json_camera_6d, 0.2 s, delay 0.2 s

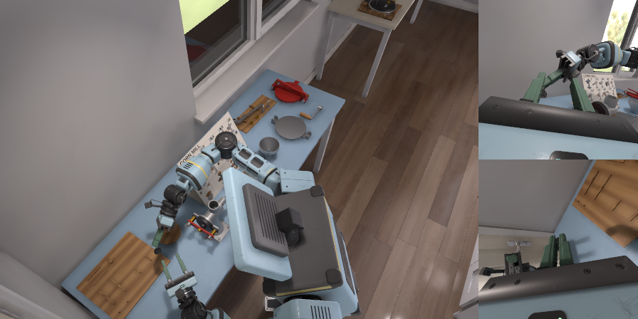R -337 335 1369, -38 93 -3, -31 -10 94, 6. L -256 377 1277, -46 -81 35, 87 -36 33, 46. Base. Camera 1561, -1 -60 -80
{"right": {"position": [-0.337, 0.335, 1.369], "rotation": [-0.871, -0.367, -0.328, -0.314, -0.098, 0.944], "gripper": 0.006}, "left": {"position": [-0.256, 0.377, 1.277], "rotation": [0.140, -0.461, -0.876, 0.874, -0.358, 0.328], "gripper": 0.046}, "base": [0.000, 0.000, 0.000]}

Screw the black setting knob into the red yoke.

{"right": {"position": [-0.302, 0.272, 1.344], "rotation": [-0.899, -0.412, -0.151, -0.244, 0.182, 0.953], "gripper": 0.000}, "left": {"position": [-0.258, 0.327, 1.310], "rotation": [0.166, -0.341, -0.925, 0.943, -0.218, 0.250], "gripper": 0.046}, "base": [0.000, 0.000, 0.000]}
